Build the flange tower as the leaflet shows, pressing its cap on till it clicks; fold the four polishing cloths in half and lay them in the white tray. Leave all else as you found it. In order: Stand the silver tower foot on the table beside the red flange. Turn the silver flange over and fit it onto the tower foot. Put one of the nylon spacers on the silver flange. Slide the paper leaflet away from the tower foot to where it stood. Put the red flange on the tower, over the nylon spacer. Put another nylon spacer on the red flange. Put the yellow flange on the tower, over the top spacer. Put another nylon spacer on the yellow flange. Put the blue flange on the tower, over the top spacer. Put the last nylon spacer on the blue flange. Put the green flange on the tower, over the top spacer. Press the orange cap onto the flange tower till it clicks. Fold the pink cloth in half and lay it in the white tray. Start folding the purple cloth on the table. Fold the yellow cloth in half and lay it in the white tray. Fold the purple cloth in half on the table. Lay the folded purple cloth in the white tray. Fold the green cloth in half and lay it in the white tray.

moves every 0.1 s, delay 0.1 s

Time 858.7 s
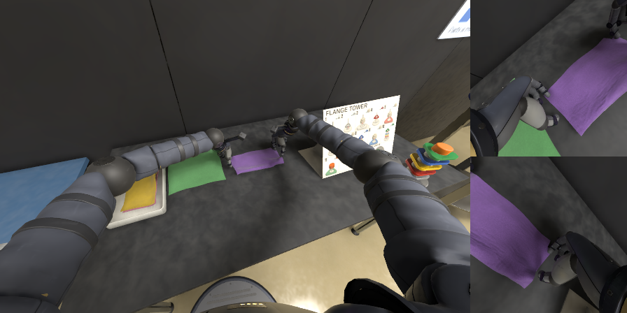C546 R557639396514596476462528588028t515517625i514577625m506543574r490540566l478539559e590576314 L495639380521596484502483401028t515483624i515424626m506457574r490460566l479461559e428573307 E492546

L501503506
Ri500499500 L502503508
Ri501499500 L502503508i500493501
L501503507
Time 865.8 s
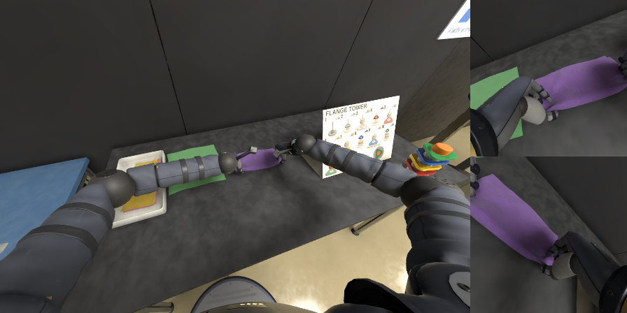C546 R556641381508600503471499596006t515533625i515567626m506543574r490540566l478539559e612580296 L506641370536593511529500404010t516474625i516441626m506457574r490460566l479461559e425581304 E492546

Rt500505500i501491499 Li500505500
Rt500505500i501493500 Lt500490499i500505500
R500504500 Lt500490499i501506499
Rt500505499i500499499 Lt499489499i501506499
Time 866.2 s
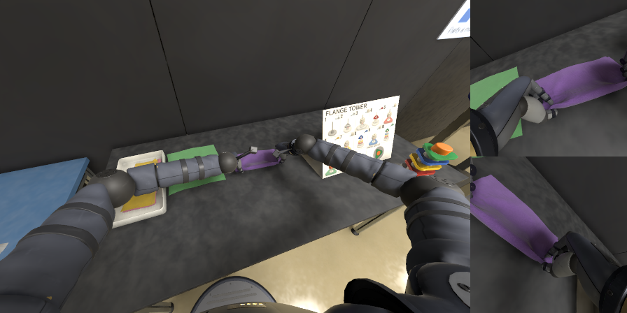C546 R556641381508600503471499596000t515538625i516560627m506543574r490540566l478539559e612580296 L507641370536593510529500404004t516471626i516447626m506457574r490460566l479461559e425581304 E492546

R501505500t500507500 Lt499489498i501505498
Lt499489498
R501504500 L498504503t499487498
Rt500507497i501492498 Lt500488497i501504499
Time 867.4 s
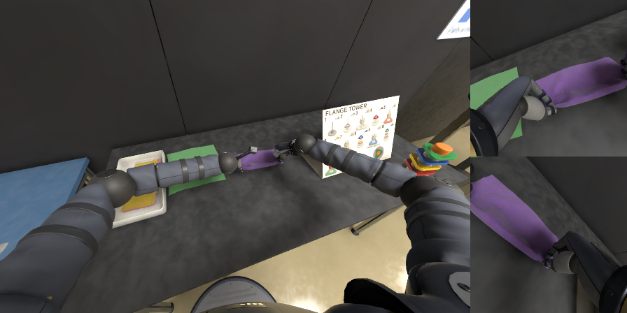C546 R556641381508600503471499596000t515543625i516557626m506544568r490540561l479540555e612580296 L507641370536593511529500404000t516466626i517453624m506456568r490460561l479460555e425581305 E492546

Rm500500497r500501497l500501498 Lm500500497r500499497l500500498
Ri504477490m500500497l500501498 Lm500500497l500499498
Rt502527489r500501498 Ll500499498
R501502501m500501498r500501498l500501499 L498503502500500501500m500499498r499499499
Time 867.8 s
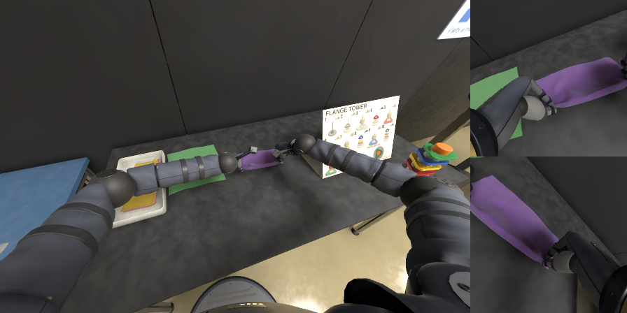C546 R556641381508600503471499596000t515543626i517556626m506544565r490541558l478541552e611580296 L507641370536593511529500404000t516466626i517453624m506456564r490459558l479460552e425581304 E492546

R500500501500501500500t502527489l500501499 L498501502l500499499
R500497501r500501499 L498498503501500501500m500499499r500499499
R499493502501500500500r500502499 L498493503r500499499
R499488503 L499489503502500500500t501474490i503518491
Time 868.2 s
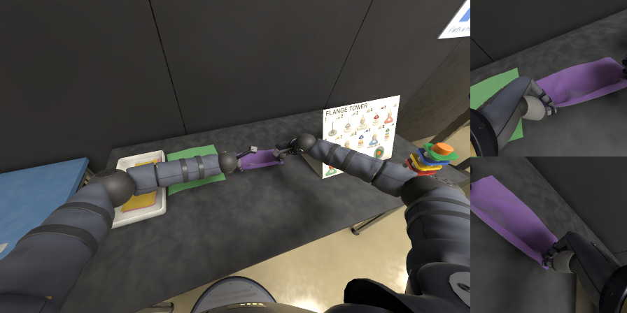C546 R556640380508600503471499596000t516543626i518557626m506545563r490542556l478542551e612580295 L506640370535593511528501404000t516466626i517453624m506455563r490458557l478459551e425581304 E492546

R499486503502500500500 L499487503t500481494i502512495r500499499
R499486503502500501500 L499486504501500500500t500483495i502510496r500499499
R499487504 L499486504502500501500
R499488505501500500500 L499488504
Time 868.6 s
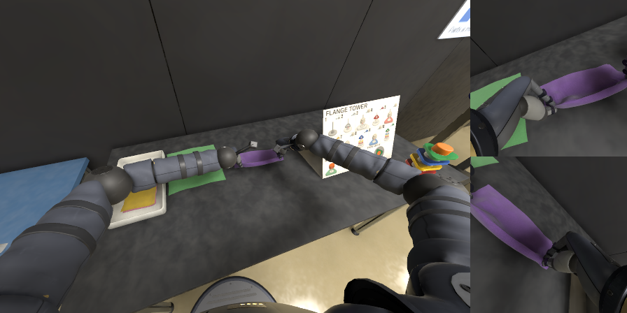C546 R555634382507600506471497596000t516543626i518557626m506545563r490543556l478542551e612578296 L506634372535593513529503404000t516465626i520452625m506455563r490457556l478458551e424579305 E492546

R498489504502500500500 L499489504501500500500
R498491503 L499491503501500500500
R500493502 L499493502
R500496501
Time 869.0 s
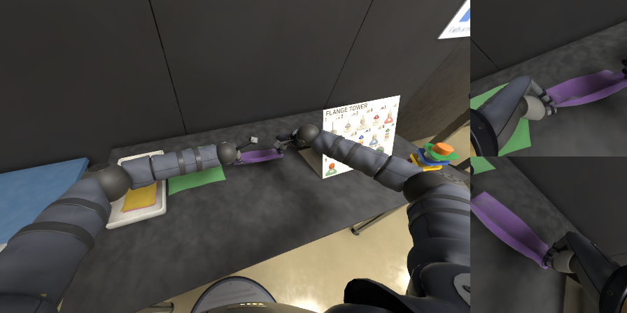C546 R555629384507599508471495596000t516543626i518557626m506545563r490543556l478542551e612577297 L505630373535593515528505404000t516465626i519452625m506455563r490457556l478458551e424577305 E492546

hold
L500500500
hold
hold
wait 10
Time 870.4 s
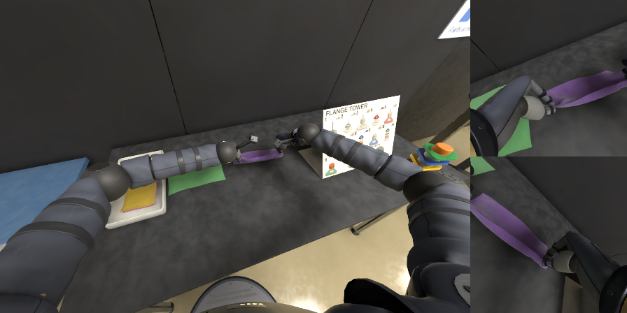C546 R555629384507599507471495596000t516543626i518557626m506545563r490543556l478542551e612577297 L505629374535593515528505404000t514464626i519452625m506455563r490457556l478458551e424576305 E492546

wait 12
L500499500
R499496501 L499496501e500495502
R499492503501500500500 L499492503501500500500e499493502
R498488505 L498488505e499492502
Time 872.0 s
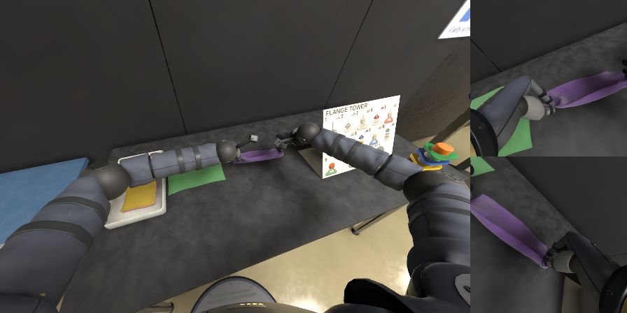C546 R555628384507599508471495596000t516543626i518557626m506545563r490543556l478542551e612576297 L505628374534593515528505404000t512463625i519452625m506455563r490457556l478458551e424575306 E492546

R498484507 L498484506
R498480509501500501500 L497480508
R497477510501499501500 L497477508501499501500
R497476510501497500500 L498476507501497501500
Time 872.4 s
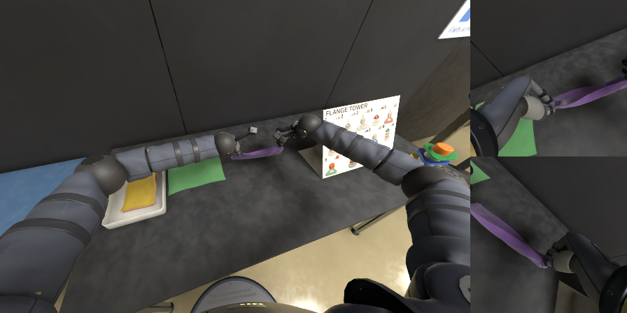C546 R554620388506599509471493596000t516543626i518557626m506545563r490543556l478542551e611575299 L504621377534593516529506404000t512463625i519452625m506455563r490457556l478458551e424572306 E492546

R497476511500496500500 L499476504501496500500
R496476512500494500500 L500476501500494500500e504485504
R495476512500492500500 L500476499500493500500
R496479512500492500500 L501479498500492500500
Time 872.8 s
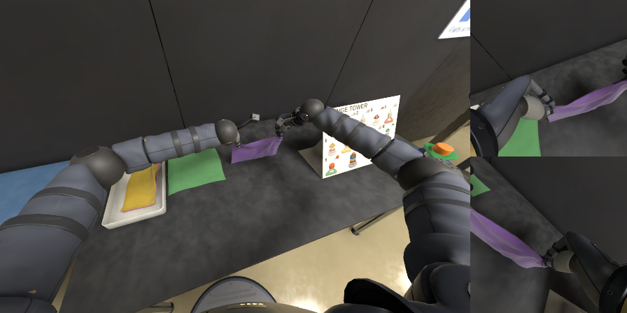C546 R552610393506599510464493593000t516543626i518557626m506545563r490543556l478542551e608571302 L504610379533593520536507407000t512463625i519452625m506455563r490457556l478458551e425566308 E492546

R496483511501491500500 L501484497500491500500
R496488510501490500500 L503489495500490500500
R496493510500490500500e493494507 L504493493500490500500
R495495509500490500500 L504495492500490500500
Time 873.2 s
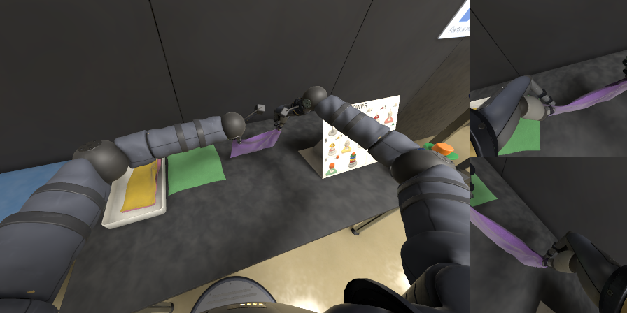C546 R550603398505599511451493587000t516543626i518557626m506545563r490543556l478542551e605569306 L504604377530592524548507413000t512463625i519452625m506455563r490457556l478458551e428563309 E492546

R495496508500490500500t502526489 L504496492500489500500
R495496508500490501500 L505496492500489500500
R495497508500490501500 L505497492500490501500
R495497508500490500500 L505497493500490501500
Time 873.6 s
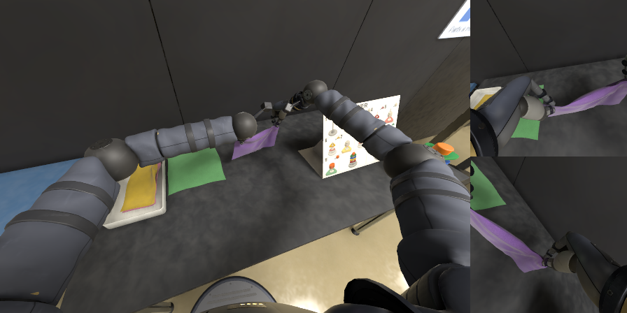C546 R548602402502599511438493578000t516543625i518557626m506545563r490543556l478542551e601567309 L506602374526592528562507422000t512463625i519452625m506455563r490457556l478458551e433562310 E492546

R494496508501489500500 L506496493500489500500e518496502
R494496507501489500500 L506496493500489500500e516496501
R494496507500490500500 L506497493500490500500e516495501
R493496507500490500500 L507497494500490500500e518492501
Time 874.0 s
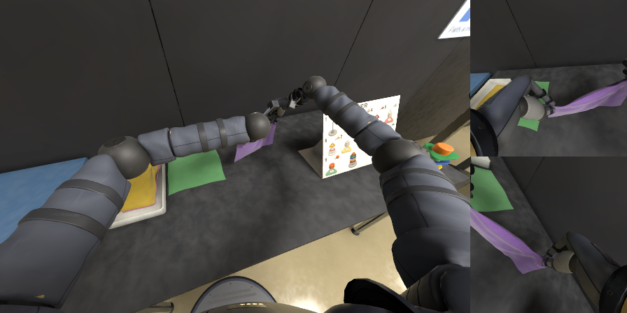C546 R546600405500599512427492567000t516543625i518557626m506545563r490543556l478542551e596567313 L508600371521592532573507432000t512463625i519452625m506455563r490457556l478458551e440561311 E492546

R493496507500490500500 L507496494500490500500e519489501
R494497506500491500500 L506496495500491500500e516493500
R494497505500492500500 L505497495499492500500e516495500
R495498503500494500500 L504498497499494500500e514498500
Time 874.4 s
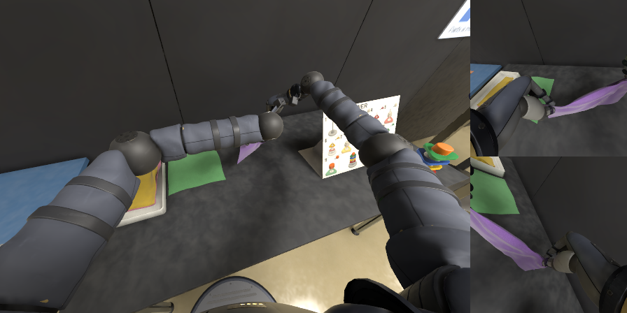C546 R543599408499599512418492556000t516543625i518557626m506545563r490543556l478542551e589565317 L511599369516592535582507444000t512463625i519452625m506455563r490457556l478458551e448558311 E492546

R497498502500496500500 L503498498500496501500
L502499499500498500500
R499499500 L500499500500499500500
hold
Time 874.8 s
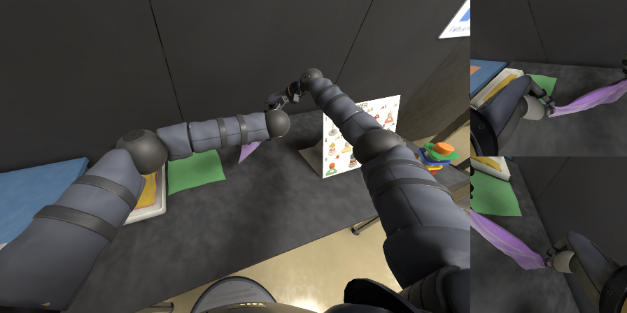C546 R542598409498599511415492552000t516543625i518557626m506545563r490543556l478542551e585564318 L512598368514593535585507448000t512463625i519452625m506455563r490457556l478458551e452557310 E492546

L500500499
R500500500
hold
R500500500500499500500 L500500500
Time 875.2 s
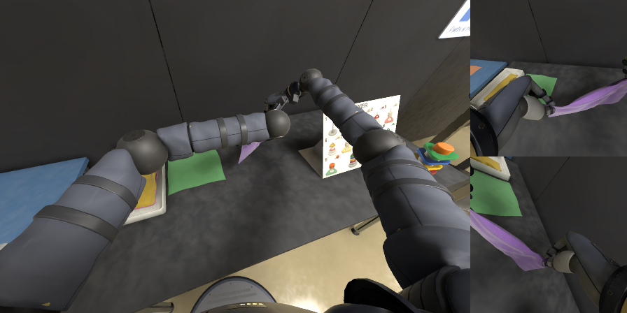C546 R542598409498599511415492552000t516543625i518557626m506545563r490543556l478542551e585564318 L512598368514593535585507448000t512463625i519452625m506455563r490457556l478458551e452557310 E492546

hold
hold
hold
hold
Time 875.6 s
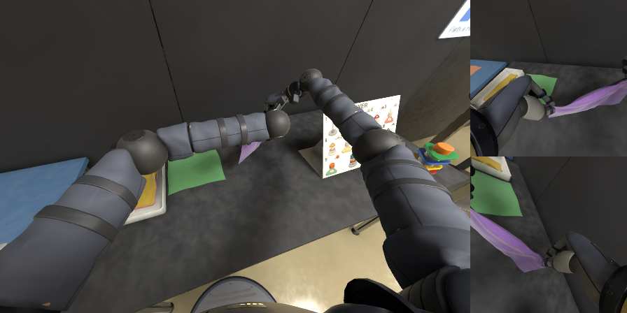C546 R542598409498599511414492551000t516543625i518557626m506545563r490543556l478542551e585564319 L512598368514593535585507448000t512463625i519452625m506455563r490457556l478458551e452557310 E492546

hold
hold
hold
hold
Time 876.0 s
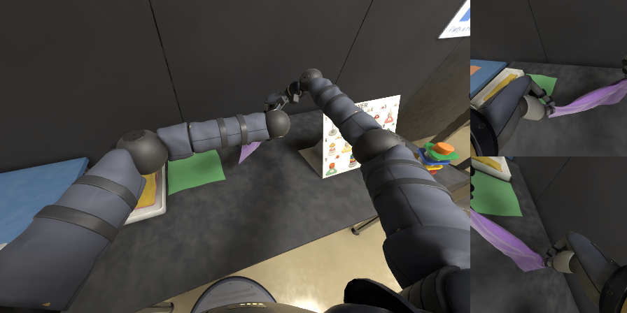C546 R542598409498599511414492551000t516543625i518557626m506545563r490543556l478542551e585564319 L512598368514593535585507448000t512463625i519452625m506455563r490457556l478458551e452557310 E492546

hold
B500500502
B500500509
B500500521
